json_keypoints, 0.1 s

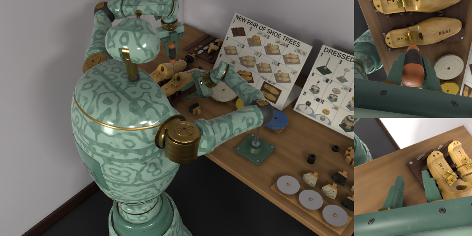R 376 116 961, -51 60 -62, 31 80 51, 33. L 419 250 1091, 0 0 -100, 96 -28 0, 29. Base. Camera -345 -805 1982, 41 57 -71, 77 -63 -6
{"right": {"points": [437.7, 44.9, 1034.7, 368.0, 95.2, 947.0, 384.2, 137.4, 974.1]}, "left": {"points": [418.9, 250.1, 1210.7, 442.8, 243.6, 1090.8, 395.9, 257.3, 1090.7]}, "base": [0.0, 0.0, 0.000]}

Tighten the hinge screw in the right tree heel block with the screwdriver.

{"right": {"points": [437.6, 44.9, 1034.7, 367.9, 95.2, 947.0, 384.1, 137.4, 974.1]}, "left": {"points": [416.4, 249.7, 1211.4, 436.1, 250.8, 1091.4, 397.2, 249.6, 1091.3]}, "base": [0.1, 0.0, 0.000]}
